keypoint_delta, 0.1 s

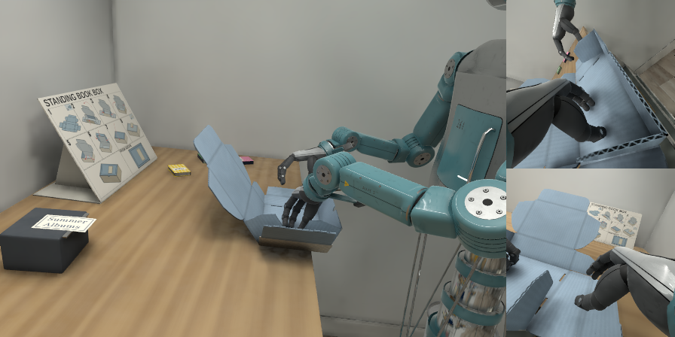R 153 389 1044, -30 83 -47, -95 -24 18, 47, tips 15 15 125, 21 78 125, 4 78 125. L 134 420 816, -24 97 -2, 19 3 -98, 47, tips 15 -15 124, 21 -78 126, 4 -77 125. Base. Camera 439, 3 32 95, 100 -8 0

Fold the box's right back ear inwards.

R478507532490478471500485480t500500500i500501500m500500500 L500513499504499493502500501t502501501i501494501m500500500
